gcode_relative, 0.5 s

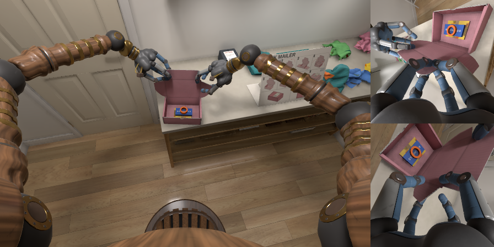R 772 -102 1014, 22 58 -79, 97 -8 21, 58, tips 0 -39 179, 39 -2 179, 0 39 179, -39 2 179. L 785 91 1057, -3 -74 -67, -72 48 -50, 3, tips 0 11 178, 11 1 179, -1 -12 178, -11 -1 178. Base. Head 0 58. Camera 109 0 1679, 53 0 -85, 0 -100 0

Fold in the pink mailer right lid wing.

T1 G91 G1 X-14.4 Y7.8 Z2.9 A8.9 B6.8 C-22.6 S58.2
T1 M100 (index) -0.6 2.3 -0.1
T1 M100 (ring) 0.1 -1.9 0.1
T2 G91 G1 X0.0 Y0.0 Z0.0 A0.0 B0.0 C0.0 S0.0
T2 M100 (ring) -0.1 2.4 0.4
